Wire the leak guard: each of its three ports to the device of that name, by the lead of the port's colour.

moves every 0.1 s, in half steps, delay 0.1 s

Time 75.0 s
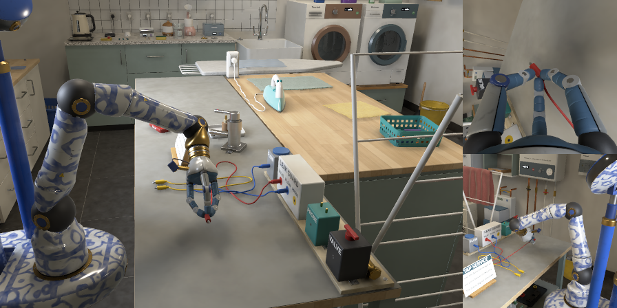C524 R483638472520561423484579559008t500482646i510503647m493502648e404568485

R555488443486450491500
R555490443488450491500
R555492443492450494500
R557494441496450494500
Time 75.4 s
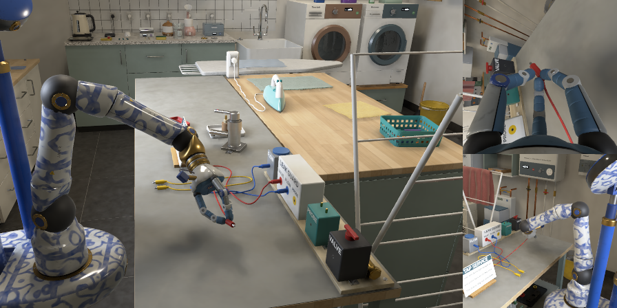C524 R495635460549551429471586542008t500482646i510503647m493502648e395566485

R557496441498450496500
R557500443500450498500
R557502443502450502500
R555504445504452504500
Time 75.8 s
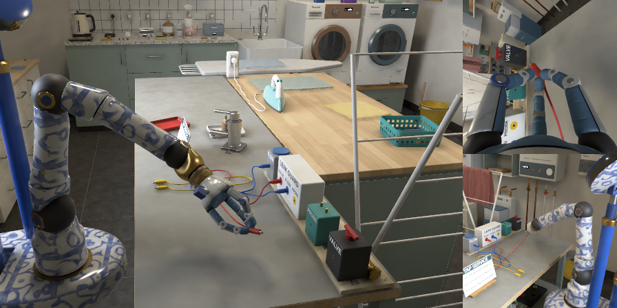C524 R510634447573549453458587526008t500482646i510503647m493502648e393565481

R544502456504462506500
R536498468504472502500
R531494478502478500500e530508500
R525500477502480504500e534508510
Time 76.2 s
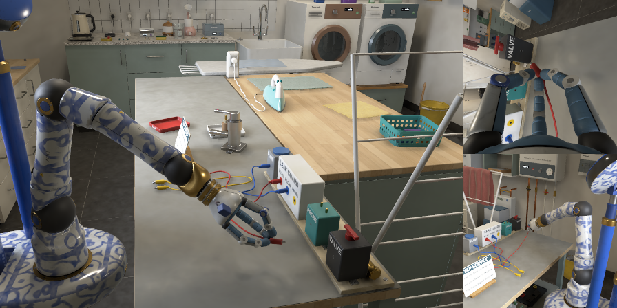C524 R518635439581553473450585517008t500482646i510503647m493502648e398567476

R529500482502478508500
R542504464501470510500
R560508457501458514500
R568512456501452516500
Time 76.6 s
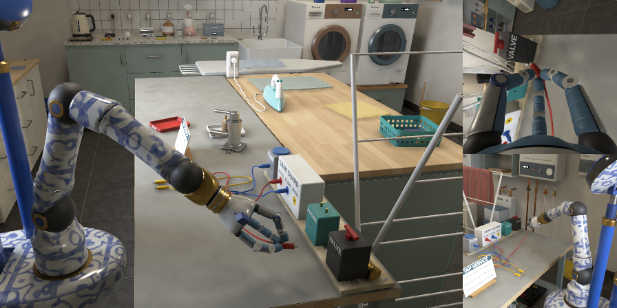C524 R524636435581557486444582509008t500482646i510503647m493502648e405569475

R566514465501452518500
R551514477499462514500
R537514490500474508500
R518506497500486502500
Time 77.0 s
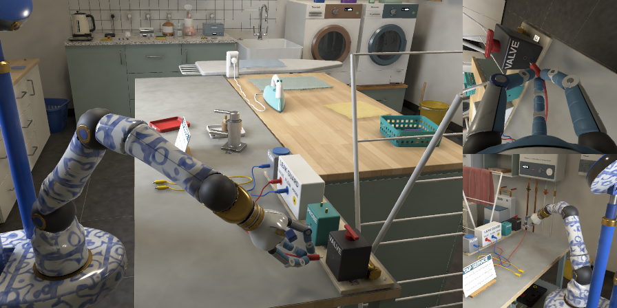C524 R538640429572568513433573488008t500482646i510503647m493502648e426583462

hold
R500498500
hold
R502500500
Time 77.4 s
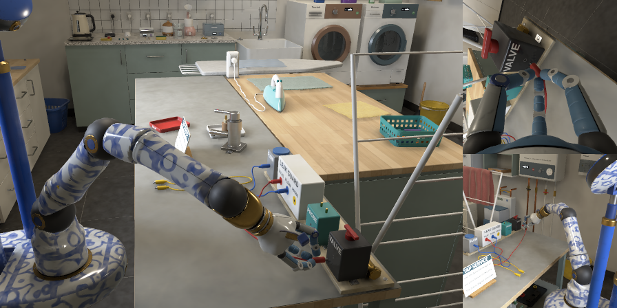C524 R539640429571568516433573486008t500482646i510503647m493502648e427585461

R510496505
R518496509498500502500
R518500509
R514502507
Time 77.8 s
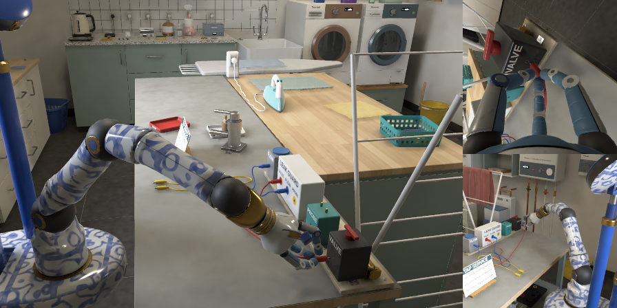C524 R542640430571569515433572485008t500482646i510503647m493502648e429586462

R510502505
R510502505
hold
R506500502
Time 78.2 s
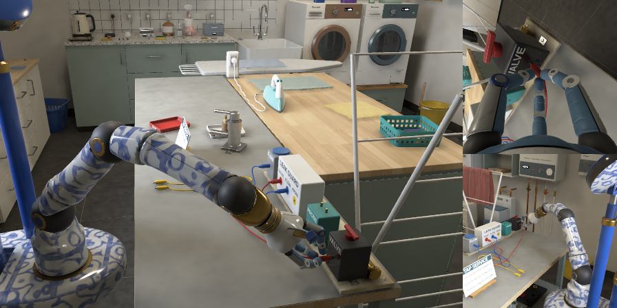C524 R543640430571569515432572485008t500482646i511504647m493503648e430587462

hold
hold
R496502500
R486500499
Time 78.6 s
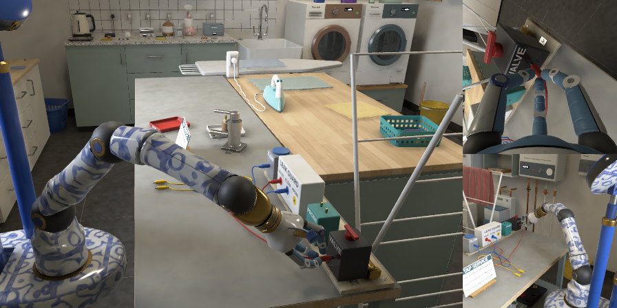C524 R543640430571569515432572485008t500482646i511504647m494503648e430587462

R478500495
R478498495
R486498495
hold
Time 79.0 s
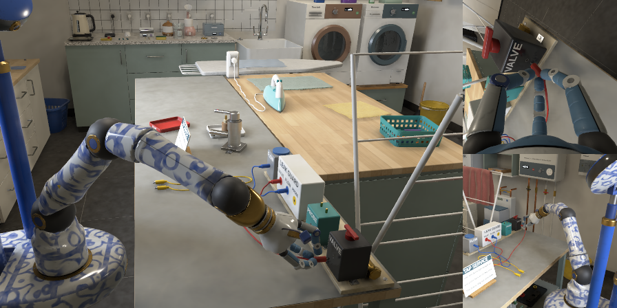C524 R540640430571569515433572485008t500482646i511503647m494502648e427584462

hold
hold
R510500505502500494500
R518500509505500490500
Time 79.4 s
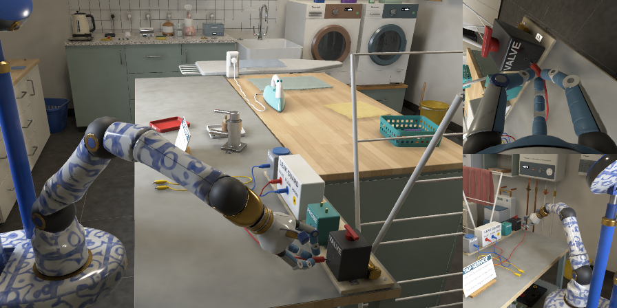C524 R540640429571569515433573485008t500482646i511503647m494502648e427584462

R516502509502500492500
R512504507
R510504507
R510502505
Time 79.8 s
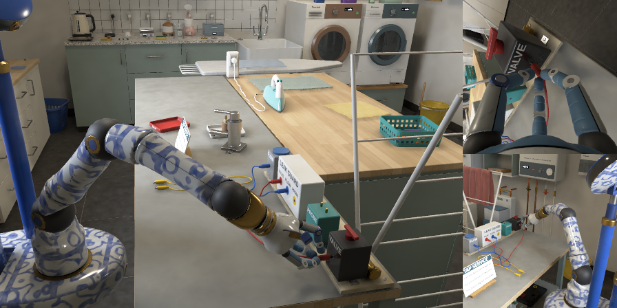C524 R543641431574565516436576486008t500482646i511504647m494502648e428585462

hold
R504500502
R504500502
hold
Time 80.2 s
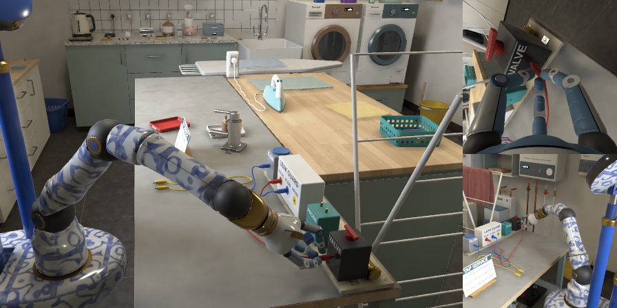C524 R544641431574565516436576486008t500482646i511504647m494503648e428585462

hold
R504496500
R506494498
R512496501
R518498503
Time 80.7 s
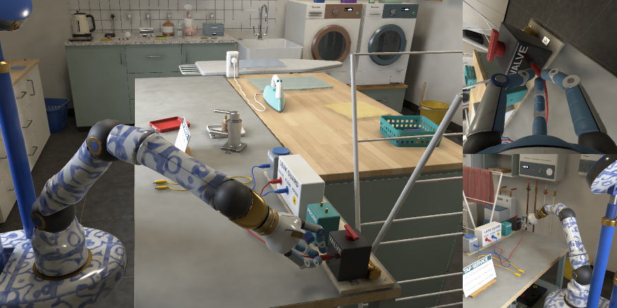C524 R544640431574565516436576486008t500482646i511504647m494503648e429586462

R524498505
R526498507i488496494m512494493
R528500507m513492493
R528500507i488495494m513493493
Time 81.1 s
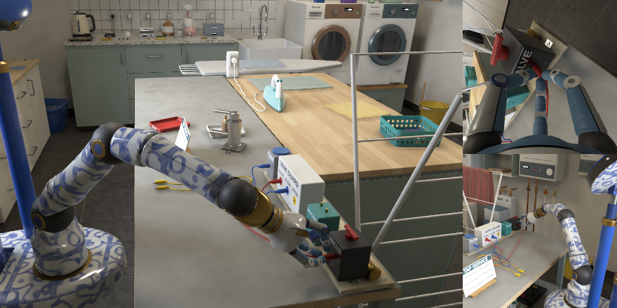C524 R546639431574566516436575486010t500482646i510507647m494506648e431588462

hold
R524508507
hold
hold
R512512505i505499498m491500497
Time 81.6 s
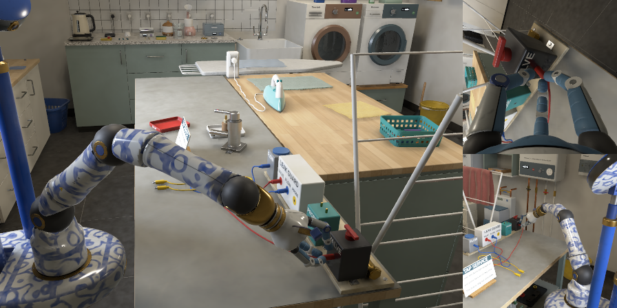C524 R547638431573566516435575486014t500482646i510511648m493510649e432588462

R500512502i506498498m490500497
R486508497i507498499m488501497
R470498492i506499500m492500499
R465486488i503500501m498499501
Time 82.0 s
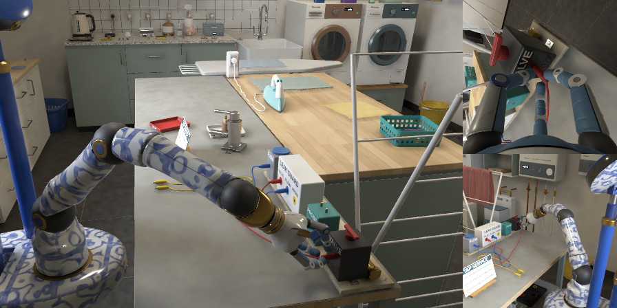C524 R545640432574565516436576486020t500482646i516508646m484510645e429586462

R467478488i499501501m502499502
R480484493
R492494498
hold
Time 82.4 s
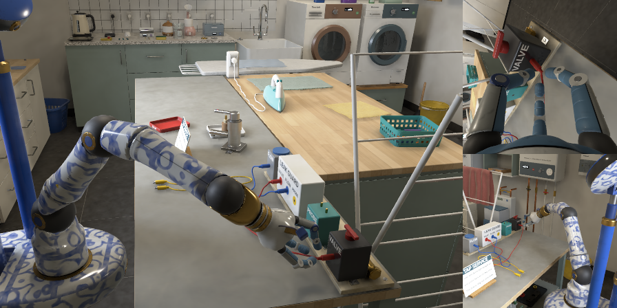C524 R540637429574565516436576486021t500482646i516509647m484509647e425583462

Ri499500500
R498498500500502500500
R488490505500512504500
R473480515500522508500
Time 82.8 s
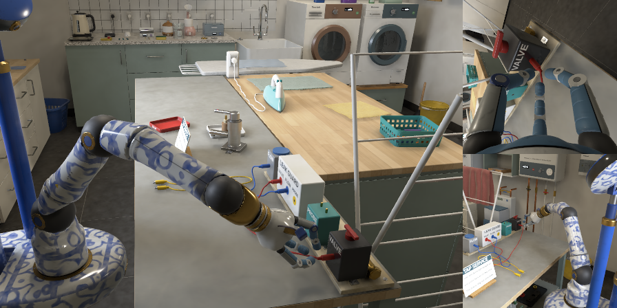C524 R539637429574565515436576487020t500482646i516509647m485509647e424582463

R458476532497534512500
R452480546497544516500
R449484557499550516500
R451488559501550516500
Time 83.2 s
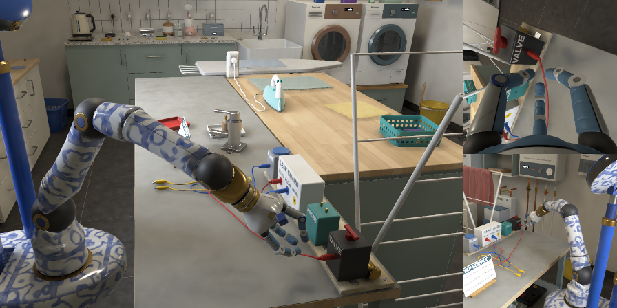C524 R530633436570572496429570505020t500482646i515509647m485509647e415573479

R455490558503548514500e472484583
R457494556503546514500e485498591
R459496558503546514500e497510604
R457496562503550514500e502520612
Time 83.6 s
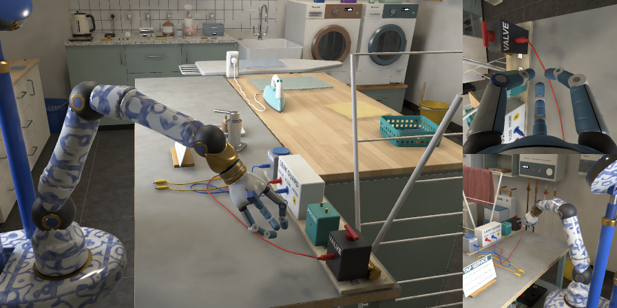C524 R520631447558578476429563531020t500482646i515509647m485509647e410572497

R457494564505550512500e506530614
R457496564505550510500e510540613
R456498566505552510500e514552609
R456500566505552510500e519562603
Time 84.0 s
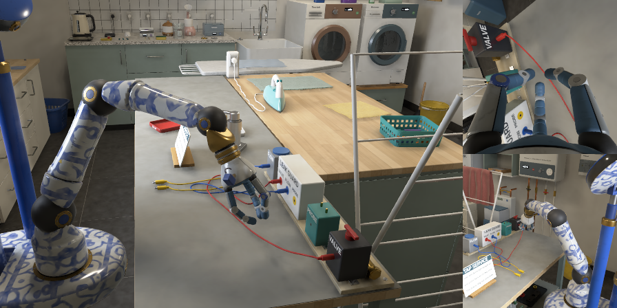C524 R511631459541583462440556557020t500482646i515509647m485509647e411579519

R456500566506552508500e521570595
R458502566506550506500e524574585
R458504566506550504500e526576575
R458506566504550504500e523570559
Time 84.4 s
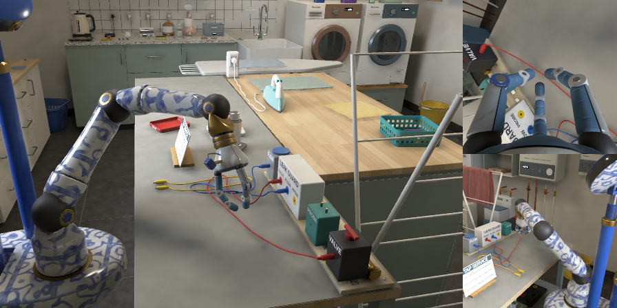C524 R502631471525586455460551576020t500482646i515509647m485509647e414589533

R458506566504550504500e516556543
R459508564504550504500
R457508562502550504500
R457508564502552502500
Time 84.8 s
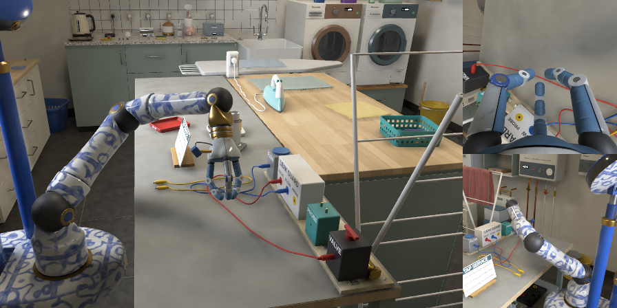C524 R492632485505587451493549587020t500482646i515509647m485509647e417602545

R459508564500552502500
R459508562500550502500
R457510564498550504500e505520510
R457512564498550504500e506518508
